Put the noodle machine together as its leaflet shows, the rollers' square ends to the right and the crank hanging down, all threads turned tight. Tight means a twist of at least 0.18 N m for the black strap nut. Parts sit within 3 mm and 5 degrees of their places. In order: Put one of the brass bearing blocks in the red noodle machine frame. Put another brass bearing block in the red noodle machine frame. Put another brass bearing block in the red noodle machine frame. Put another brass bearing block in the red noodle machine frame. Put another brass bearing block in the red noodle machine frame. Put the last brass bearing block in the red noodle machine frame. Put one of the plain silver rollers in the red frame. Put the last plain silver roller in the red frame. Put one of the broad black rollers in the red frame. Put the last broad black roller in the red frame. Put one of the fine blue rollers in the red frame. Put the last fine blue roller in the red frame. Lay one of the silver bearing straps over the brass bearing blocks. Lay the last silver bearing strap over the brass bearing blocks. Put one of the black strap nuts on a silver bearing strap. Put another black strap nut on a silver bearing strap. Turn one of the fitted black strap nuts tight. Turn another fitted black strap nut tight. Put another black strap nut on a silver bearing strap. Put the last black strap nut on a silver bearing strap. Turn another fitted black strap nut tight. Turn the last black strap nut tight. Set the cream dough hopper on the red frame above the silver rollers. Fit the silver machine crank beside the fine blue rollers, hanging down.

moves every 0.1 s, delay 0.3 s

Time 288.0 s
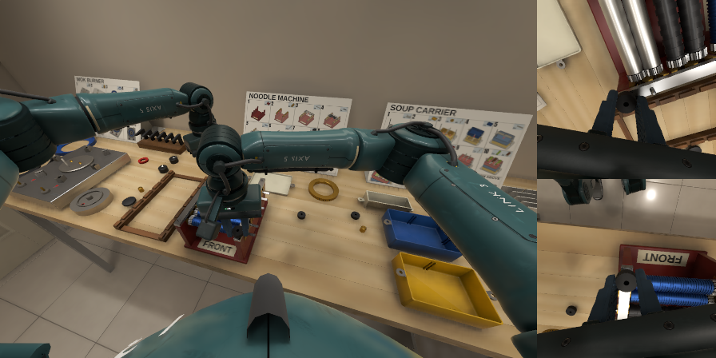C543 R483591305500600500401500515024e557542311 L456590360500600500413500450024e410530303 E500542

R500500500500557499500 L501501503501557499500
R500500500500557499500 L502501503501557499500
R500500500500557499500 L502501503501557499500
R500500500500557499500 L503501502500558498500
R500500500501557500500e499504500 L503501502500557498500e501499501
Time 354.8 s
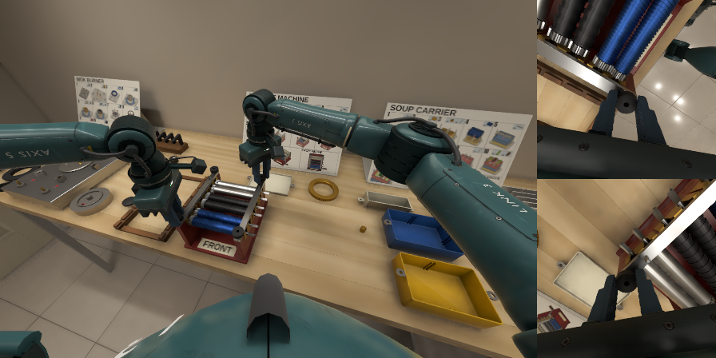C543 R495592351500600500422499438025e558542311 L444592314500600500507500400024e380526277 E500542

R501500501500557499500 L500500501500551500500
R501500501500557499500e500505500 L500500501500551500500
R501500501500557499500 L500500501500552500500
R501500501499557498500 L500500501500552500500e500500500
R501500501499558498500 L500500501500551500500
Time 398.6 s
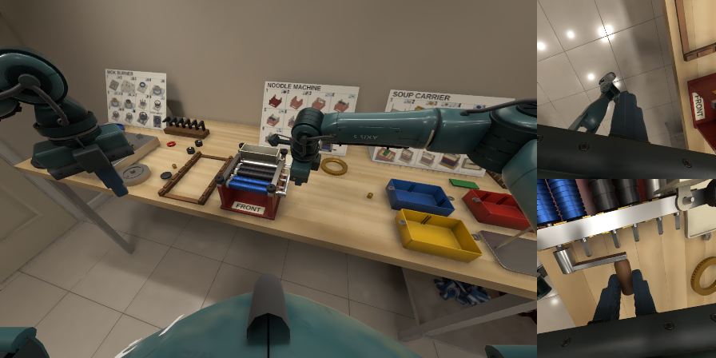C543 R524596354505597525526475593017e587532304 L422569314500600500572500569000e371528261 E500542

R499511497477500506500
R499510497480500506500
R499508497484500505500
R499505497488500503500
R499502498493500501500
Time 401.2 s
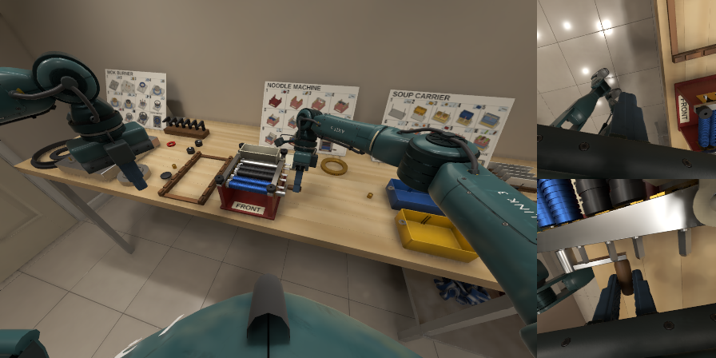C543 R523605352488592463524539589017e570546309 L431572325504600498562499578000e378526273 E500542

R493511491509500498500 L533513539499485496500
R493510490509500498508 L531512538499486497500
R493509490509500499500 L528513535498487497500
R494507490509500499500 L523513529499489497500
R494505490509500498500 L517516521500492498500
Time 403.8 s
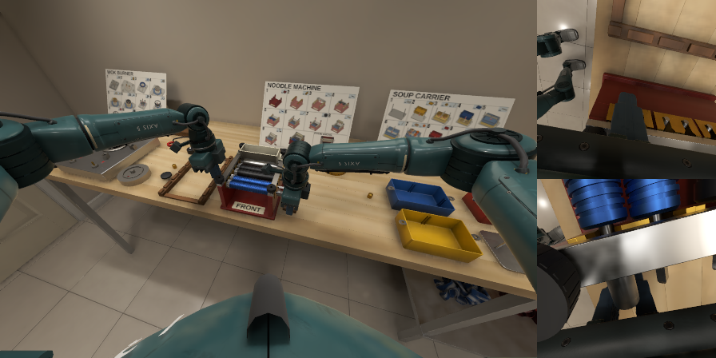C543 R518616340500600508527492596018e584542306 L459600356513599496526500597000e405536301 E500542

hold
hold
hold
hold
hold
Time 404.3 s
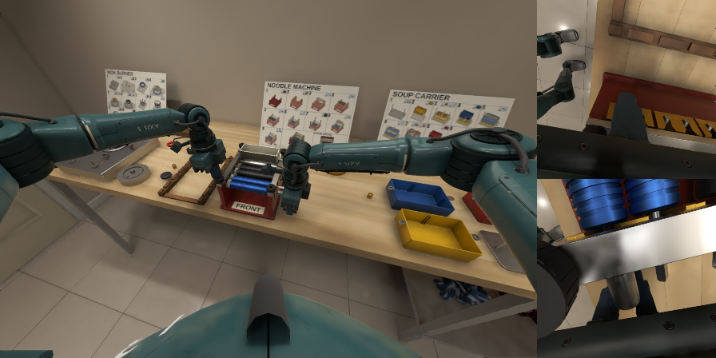C543 R518615340501600508526492596018e584542306 L459600356513599497526500597000e405536301 E500542

R500500500500500500511
L501499500500500499500
hold
R500501500
hold
R500495499 L497499501
R500487499 L493499502
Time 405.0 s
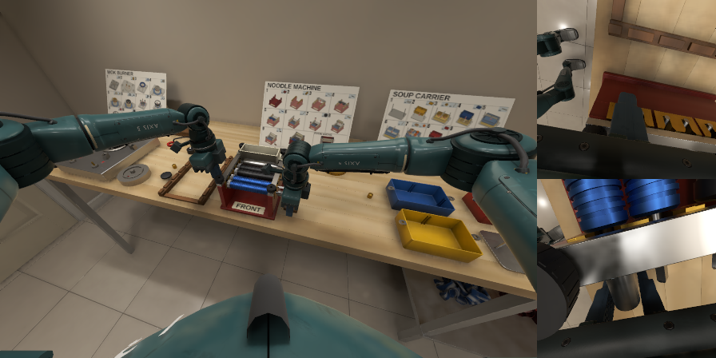C543 R518615340501600508526492596029e584542306 L460600356514599497526500597000e405536301 E500542

R500478498 L492492502
R500471498 L495482501
R501468500497500501500 L498472501
R501469502494500501507 L499466500
R502472506491500501500 L500469500
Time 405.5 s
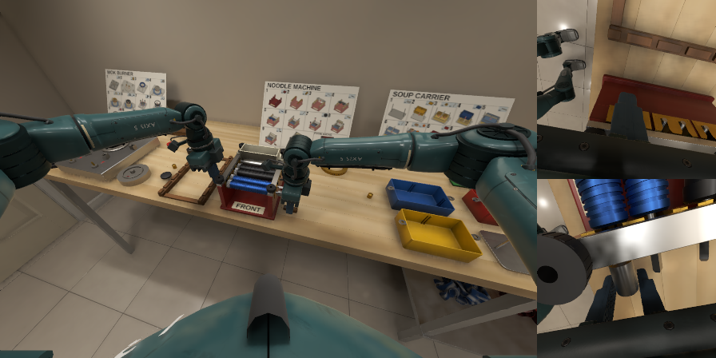C543 R518610339501600508526492596029e585540306 L457599357514599496526500597000e404536300 E500542

R501474509488499501500 L500478500
R501479509488499502500 L500489500
R501485506491499502500 L500496500
R501492503495500501500
hold
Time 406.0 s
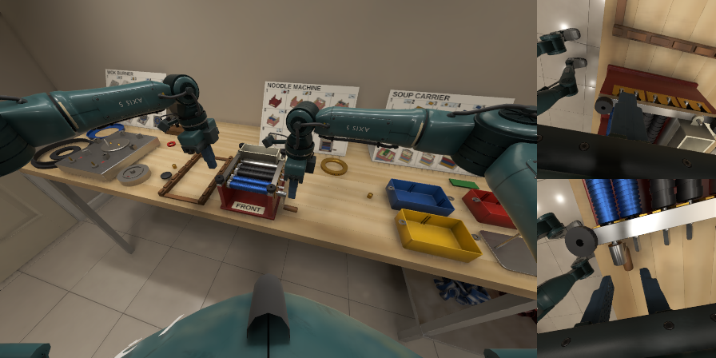C543 R518594342499600495526505596036e583534306 L457584357514599497526500597000e404529300 E500542

R500500500
hold
hold
R501505498503500499500
R502512495509500498500
R502518492512500497500
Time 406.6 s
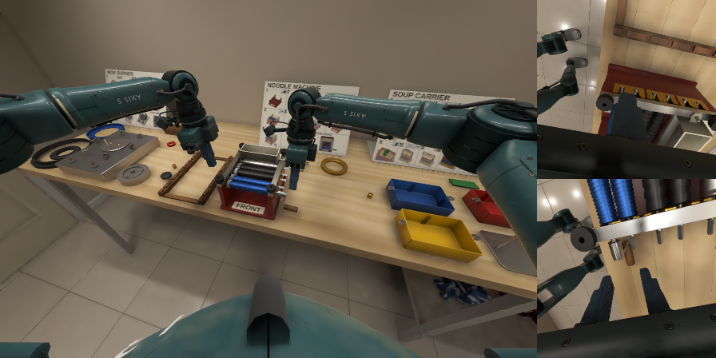C543 R519590343497599487526514596036e581533306 L457583357514599497526500597000e404529299 E500542

R502521491513500496500
R502525493511500497500
R502528497506500499500
R501528501
R500527502e496510502
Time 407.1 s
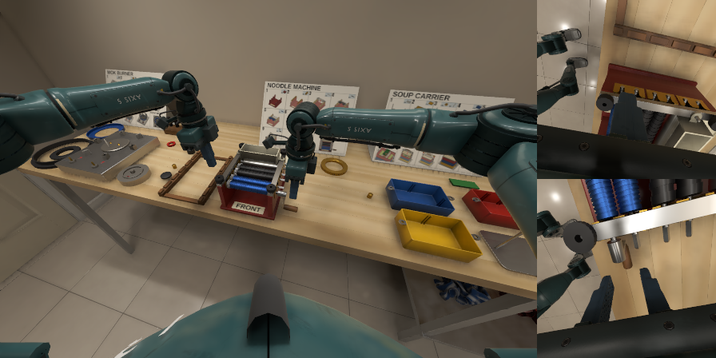C543 R519598340502600505526495597036e586535305 L457583357514599497526500597000e404529299 E500542

R500524502
R500519501
R501514501
R501512501
R500508501
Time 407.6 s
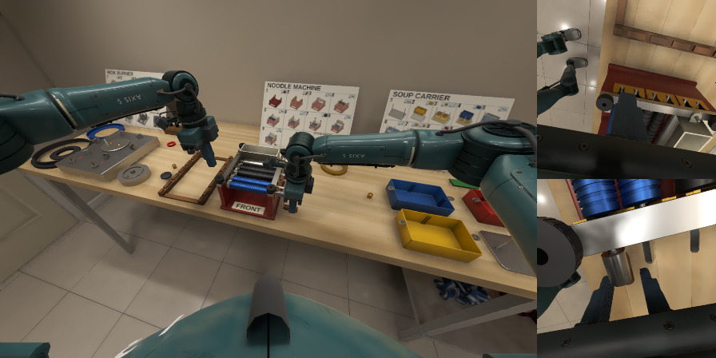C543 R520613340503600508526492596036e585541306 L457583357514599497526500597000e404529299 E500542

R500503500
R500500500
R500500500501500500497
R500500500501500500496
hold
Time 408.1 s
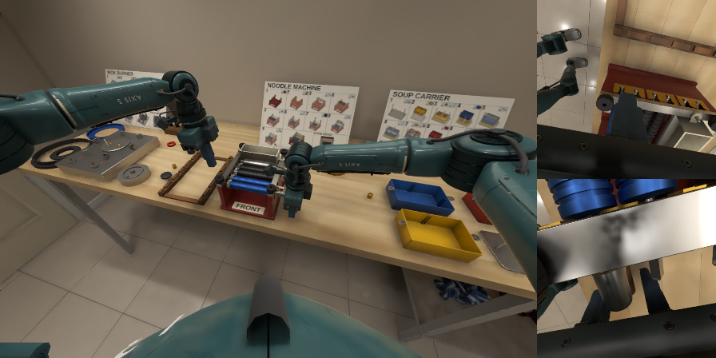C543 R520617341502600508526492596036e584543306 L457583357514599496526500597000e404529299 E500542

R500500500500501500497
hold
R500500500500500500497
hold
R500500500500500500497
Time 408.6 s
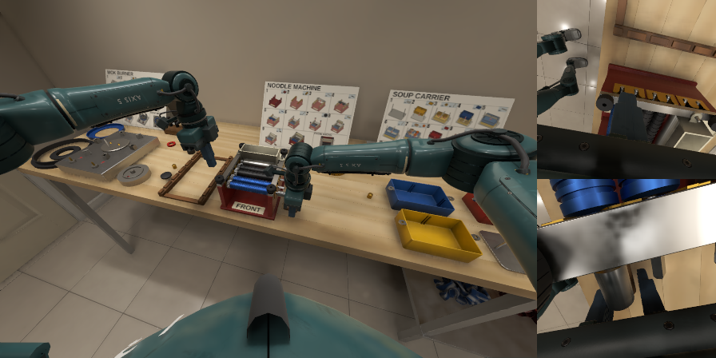C543 R520617340502600509526491596029e585542306 L457583357514599497526500597000e404529299 E500542

hold
R500500500500500500497
hold
R500500500500500500497
hold
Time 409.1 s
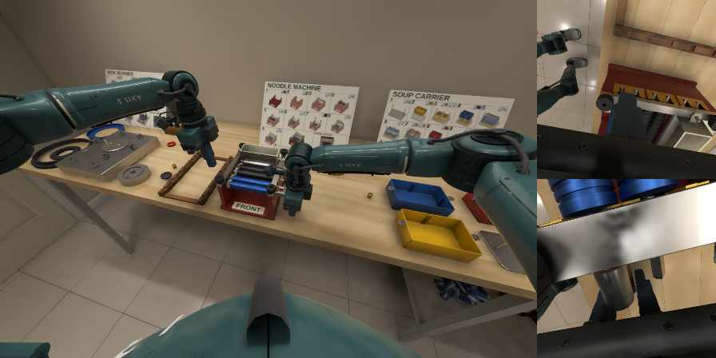C543 R520617340502600509526491596020e585542306 L457583357514599497526500597000e404529299 E500542

hold
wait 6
R498499500 L500505500
R496498500 L500512501500501501500
R494498500 L500523501
R495498500499500501500 L500530500
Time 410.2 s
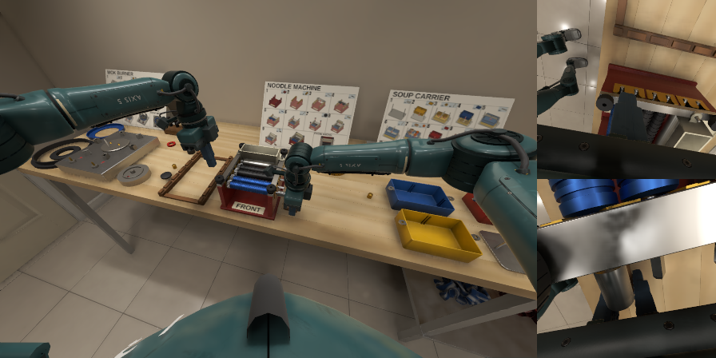C543 R520617340502600509526491596018e585542306 L457583357514599497526500597000e404529299 E500542

R496498500 L500528499
L500523499
R498498499 L500518500
L500513500
L500507500
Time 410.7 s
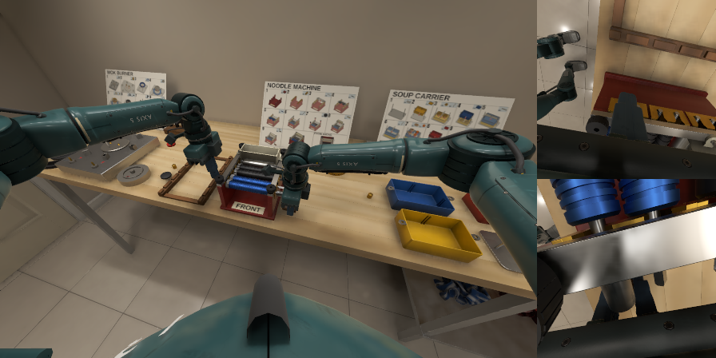C543 R518617340502600507526492596018e583543306 L457596357513599496527500596000e404534300 E500542

hold
hold
hold
L501499499
L503499499
L504500499500499499500
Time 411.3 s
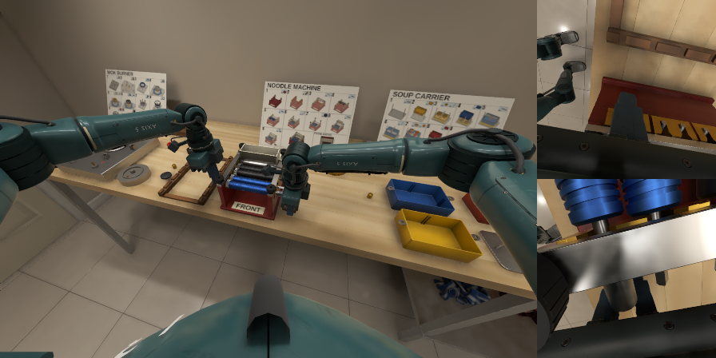C543 R518617340502600507526492596018e583543306 L457600357513599496527500596000e404537301 E500542

L505500498
L505500498
L505499498
L506499498
L505499499
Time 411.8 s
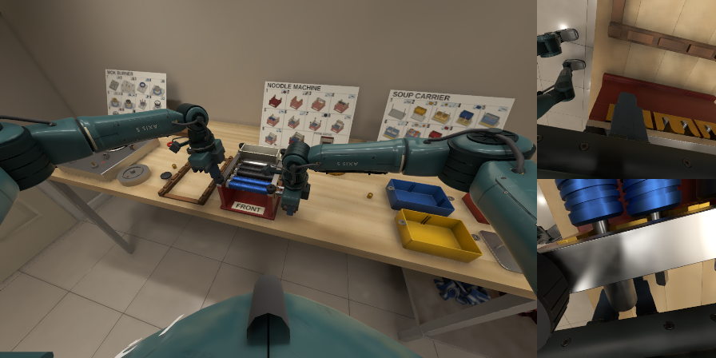C543 R518616340502600507526492596018e583543306 L459600356514599497526500597000e405537301 E500542

hold
hold
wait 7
R499499500501500500510
hold
hold
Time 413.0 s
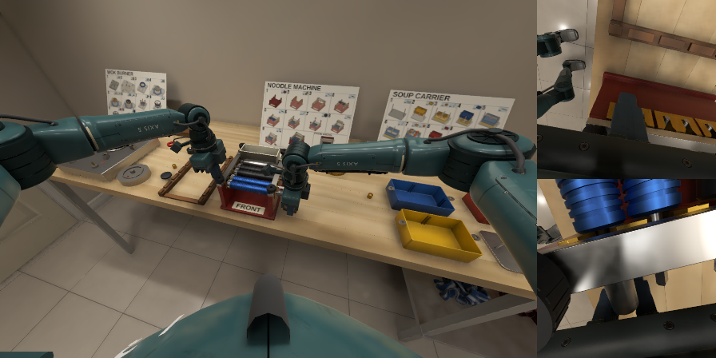C543 R518616340502600507526492596018e583542306 L460600356513599497526500597000e405537301 E500542

hold
R501496500 L501499500
R501489499 L496498501
R500479498 L494492502
R499471497499500500500 L494482502
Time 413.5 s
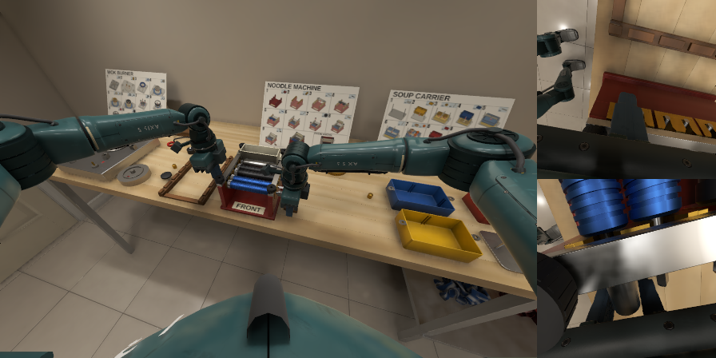C543 R518616340502600508526491596028e583542306 L460600356513599497526500597000e405537301 E500542

R500468499497500501500 L496473501e499484498
R501469502494500502500 L498467501
R502470506491500502508 L498468501
R501472508489499503500 L498477501
R501478508489499503500 L499488500499500500500
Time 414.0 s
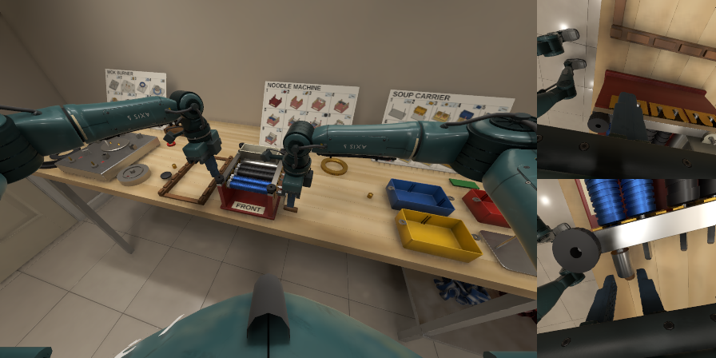C543 R518602340501600506526494596028e585536306 L457591357514599497526500597000e404533300 E500542

R501485506491500502500 L500495500
R500491503495500501500
R500496501498500501500
hold
hold
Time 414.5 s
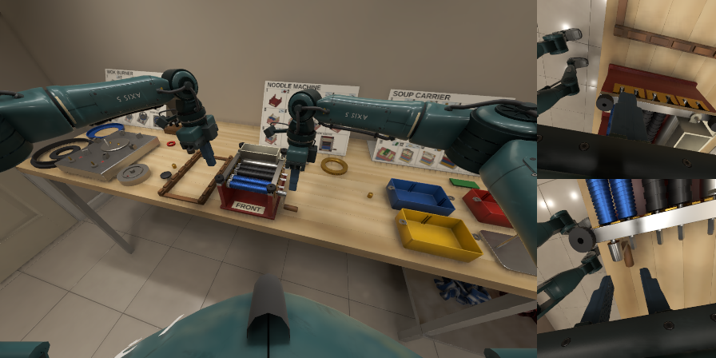C543 R518590343496599488526513596036e582533306 L457582357514599496526500597000e404528299 E500542

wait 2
R501509496505500498500
R503517493510500496500
R504523492511501496500e509500497
R503525494510501497500
R502527496506500498500
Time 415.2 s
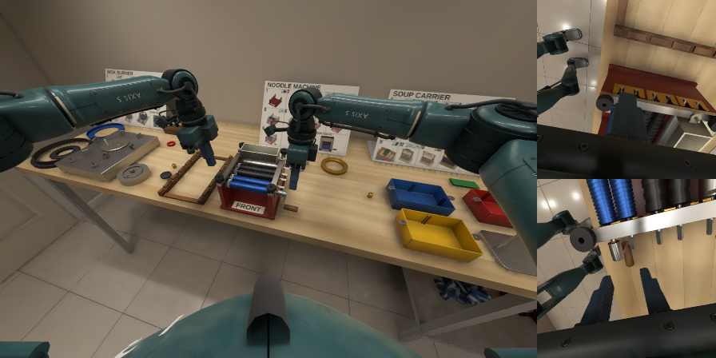C543 R519591343497599490526511596036e583533306 L457582357514599496526500597000e404528299 E500542

R501528499503500499500
R500526501501500500500
R500524500
R500520501
R500516501
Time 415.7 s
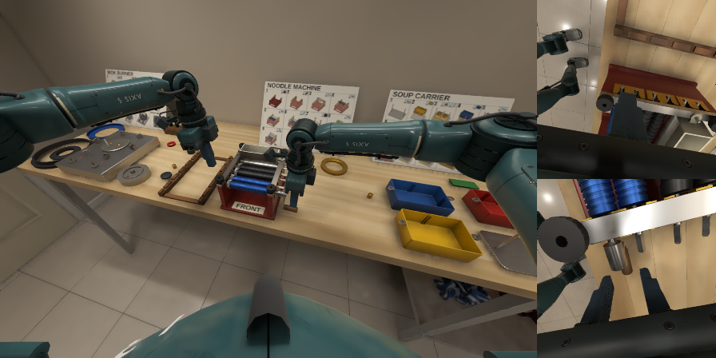C543 R520605340502600504527495596036e585537305 L457583357514599496526500597000e404528299 E500542

R500513501
R500511500
R500506500
hold
hold
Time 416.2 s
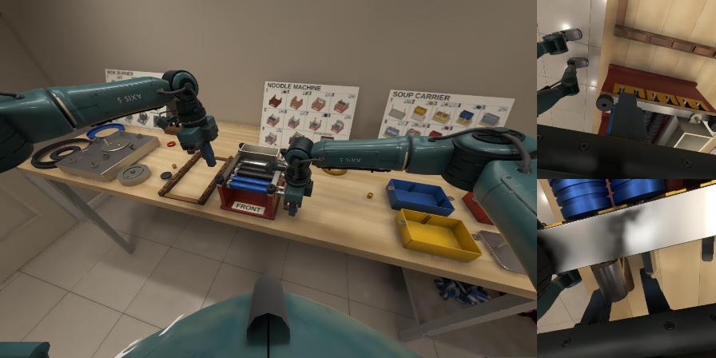C543 R520616341502600504526495596036e584543306 L457583357514599496526500597000e404528299 E500542

R500500500500500500497
R500500500500500500496
hold
R500500500500500500497
hold
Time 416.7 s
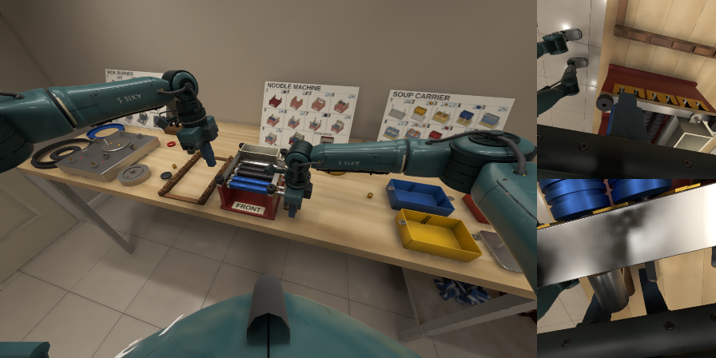C543 R520617341502600504526495596032e584543306 L457583357514599496526500597000e404528299 E500542

R500500500500500500497
hold
R500500500500500500497
hold
R500500500500500500497
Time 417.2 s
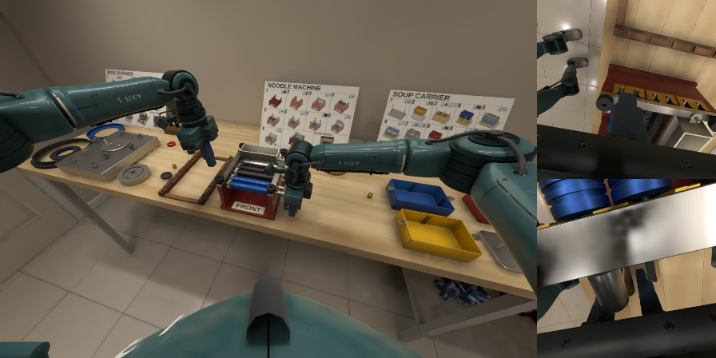C543 R520617341502600504526495596026e584543306 L457583357514599496526500597000e404528299 E500542

hold
R500500500500500500497
hold
hold
hold
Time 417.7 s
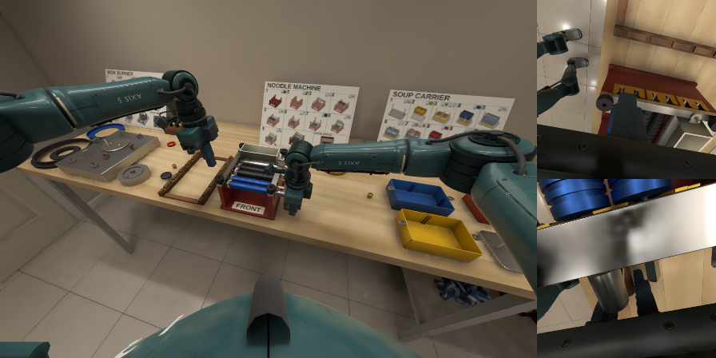C543 R520617341502600504526495596018e584543306 L457583357514599496526500597000e404528299 E500542

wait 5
R498499499 L500506500
R496498498 L501513500501500501500
R494498498500500501500 L501522500
R495497498 L500528500
R496497498 L500529500
L500524499
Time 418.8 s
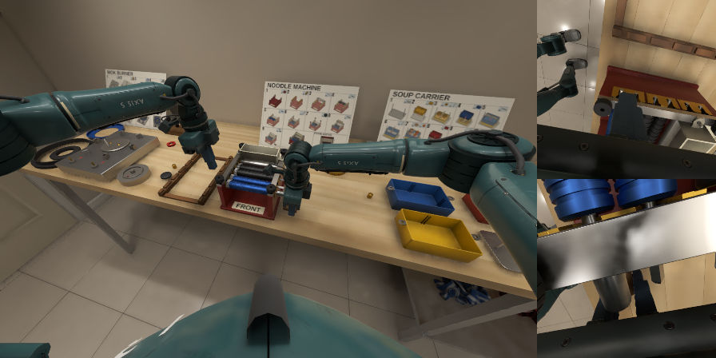C543 R519617340502600504526495596018e584543306 L457586357513599497526500597000e404529300 E500542

L500518499
L499513500
hold
L500502500
hold
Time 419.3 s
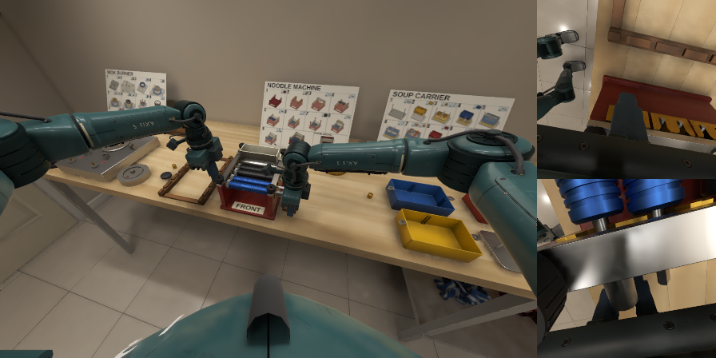C543 R518616339501600504527496596018e583543306 L457600357513599497526500597000e404536300 E500542

hold
L501500499
L503500499500501499500
L504499499
L505499499
L505500498
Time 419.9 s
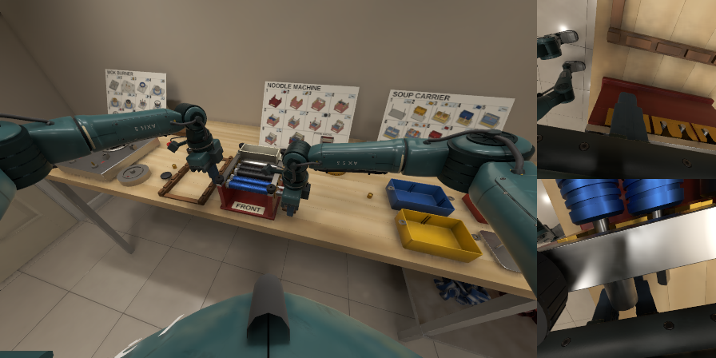C543 R518616339501600504527496596018e583543306 L457600357513599497526500597000e404536300 E500542

L504500498
L505500498
L506500498
L506500498499500499500
hold
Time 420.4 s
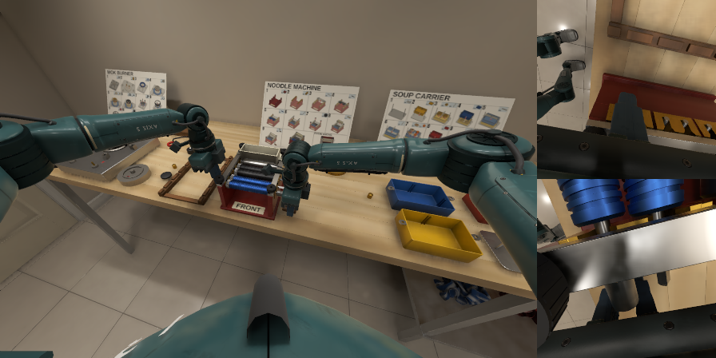C543 R518616339501600504526496596018e583543306 L459600356513599497526500596000e405536301 E500542

R500500500500500500500 L500500500500500500500
hold
hold
hold
hold
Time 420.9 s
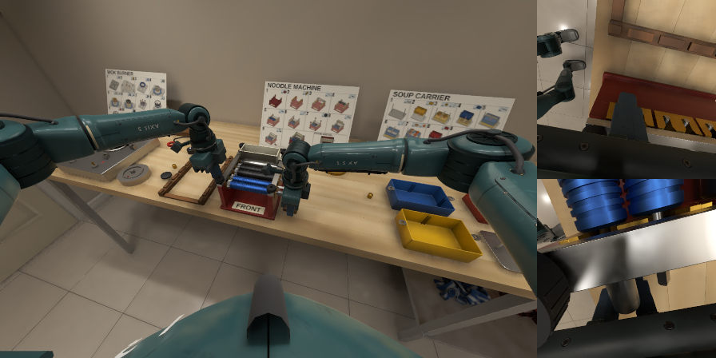C543 R518616339502600504526496596018e583543306 L459600356513599497526500596000e405536301 E500542

hold
R500500500500500500511 L501500500500500499500
hold
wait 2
R500497500 L499499500
R500490499 L494499501
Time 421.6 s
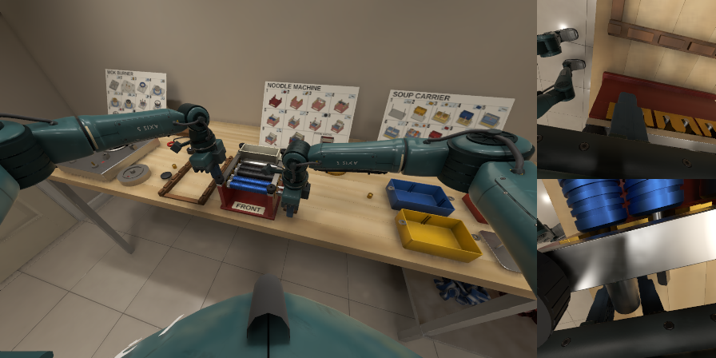C543 R518616339502600504526495596029e583543306 L460600356514599497526500597000e405536301 E500542

R500481499 L491494502
R500473499 L493485502
R501469500498500500500 L497475501
R501467503496500501500 L500467501
R501470506493500502507 L500467500
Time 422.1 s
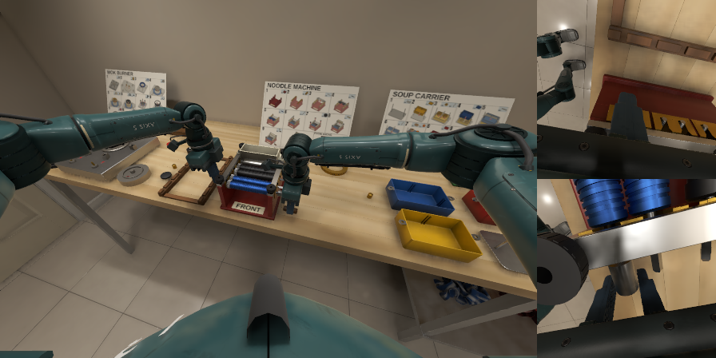C543 R518610339502600504526495596029e584541306 L457598357514599497526500596000e404536300 E500542

R501473509491500503500 L500476500
R501477509490500503500 L500486500
R501483507492500502500 L500493500499501500500
R501489504495499501500 L500498500
R500496502498500501500 L500500500500500500500
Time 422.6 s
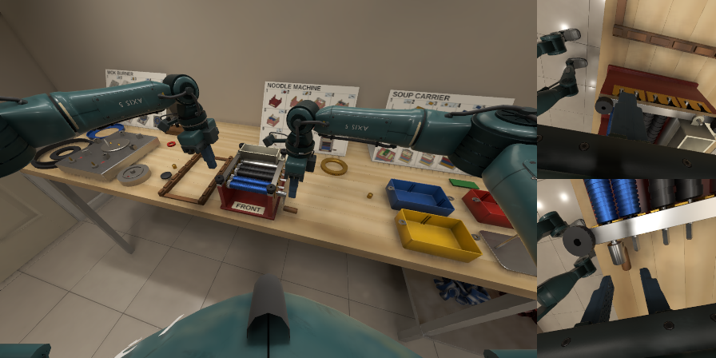C543 R519593342498600491527509596036e583534306 L457583357514599497526500597000e404530299 E500542

hold
R500500500
hold
R501503498502500499497
R501509494507500497496
R500515490512500496500
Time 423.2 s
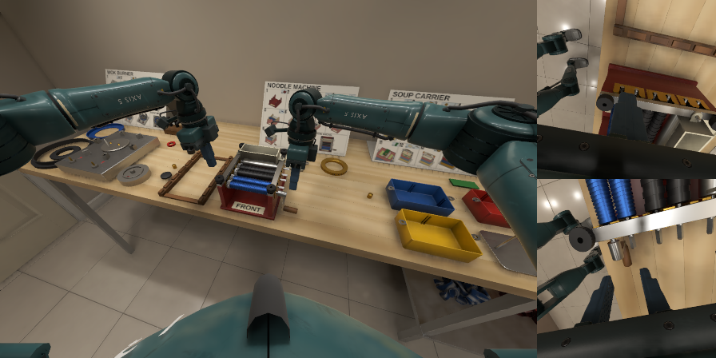C543 R519590343496599486526514595036e582534306 L457583357514599496527500596000e404529300 E500542

R500519488514500496497
R500522490512500497500
R501525495507500498497
R501528499503499499500
R500528502
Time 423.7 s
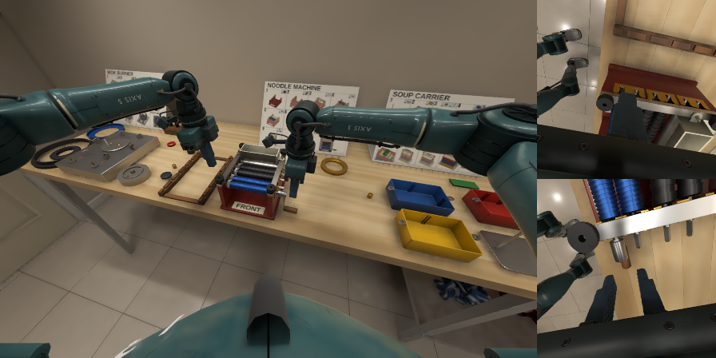C543 R519596340501600502526498596029e585534305 L457583357514599496527500596000e404529300 E500542

R500525502e498509501
R501520501
R501516501
R500513501
R500510501
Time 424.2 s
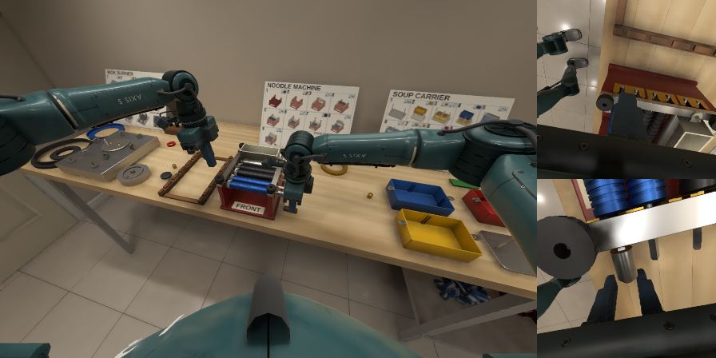C543 R519610339503600508526491596026e585539305 L457583357514599496527500596000e404529300 E500542

hold
hold
hold
R500500502
R501500503
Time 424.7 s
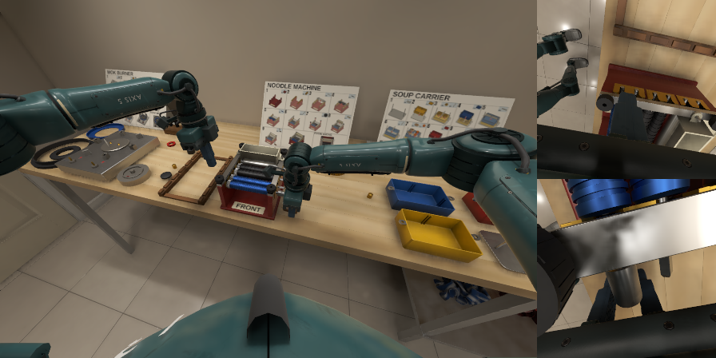C543 R519616339503600508525491596026e584542306 L457583357514599496527500596000e404529299 E500542

R501500502
R501500502
R500500502
R500500502
hold
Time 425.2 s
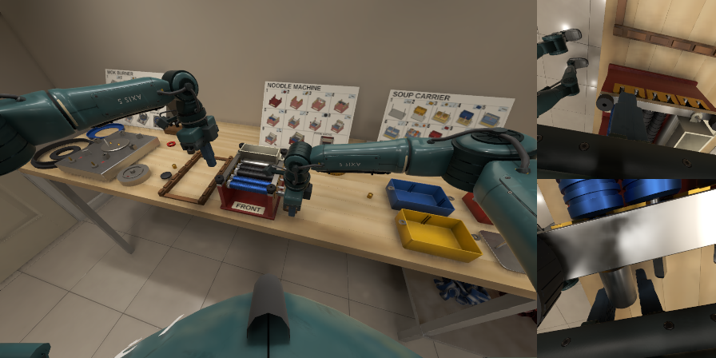C543 R520616340503600509525491596026e584542306 L457583357514599496527500596000e404529300 E500542

hold
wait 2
R500498498
R499495497
R499488497
R499481497
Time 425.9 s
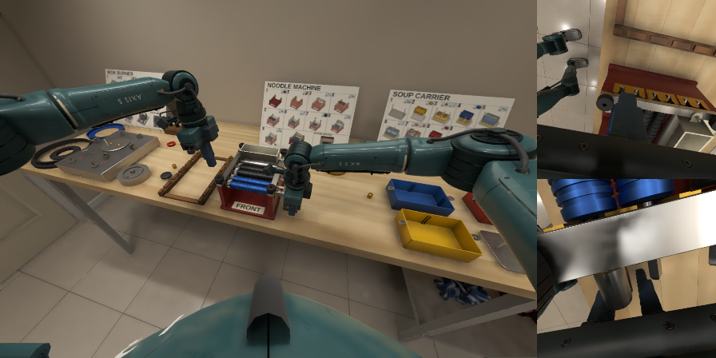C543 R520616341503600509525491596026e584542306 L457583357514599496527500596000e404529300 E500542

R499474498
R499470499499500500510
R499471501496500501500
R499472504492501502500
R500475507489501503500
